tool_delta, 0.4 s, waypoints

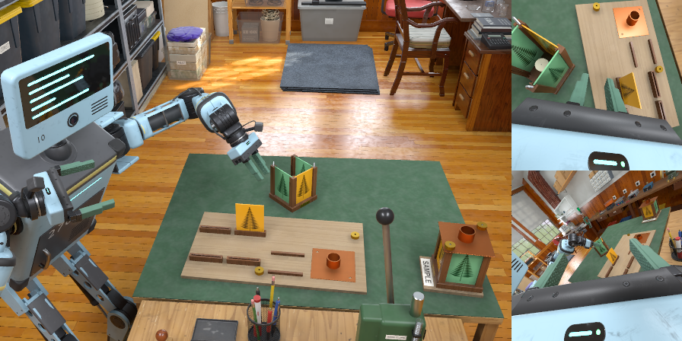R -360 613 901, 82 7 57, 51 35 -78, 110. L 3 849 1292, 54 79 -29, -50 3 -87, 30. Base. Camera 1028, -1 54 84, 100 2 0

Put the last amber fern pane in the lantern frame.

R500500500 L488613494526514465500 B500500500
